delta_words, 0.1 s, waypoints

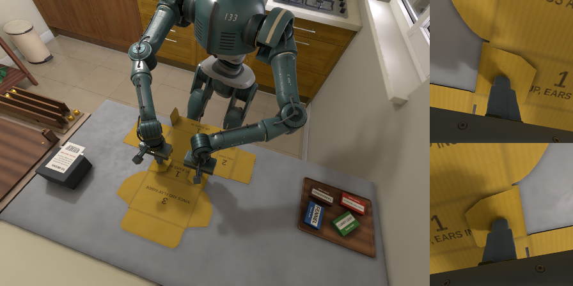R -166 742 399, -1 100 0, -95 0 32, 0. L -1 742 345, -1 100 -1, -95 0 31, 0. Base. Camera 762, 7 83 56, 100 -8 0

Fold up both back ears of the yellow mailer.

R left 2 up 15 tipaway 0 open 1 L right 2 up 15 tipleft 1 B500499500
